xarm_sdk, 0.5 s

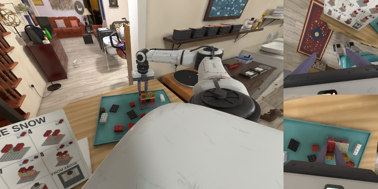R 382 -558 77, 0 0 -100, -75 -66 0, 30. L 267 260 382, 0 0 -100, 0 -100 0, 128. Base. Head -60 40. Camera 111 -72 533, 38 -66 -64, -87 -50 0
right.set_servo_cartesian([382.2, -558.2, 77.2, -179.9, 0.1, -48.8])
right.set_gripper_position(201)
left.set_servo_cartesian([267.4, 259.9, 381.7, 179.9, -0.1, 0.0])
left.set_gripper_position(850)
base.move(0.0, 0.0, 0.0)
head.move(-60.2, 40.2)

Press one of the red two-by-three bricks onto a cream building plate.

right.set_servo_cartesian([382.1, -558.2, 81.3, -180.1, 0.1, -48.8])
right.set_gripper_position(130)
left.set_servo_cartesian([268.5, 258.7, 382.0, 180.0, 0.0, 0.0])
base.move(-0.2, 0.0, 0.0)
head.move(-60.1, 40.2)
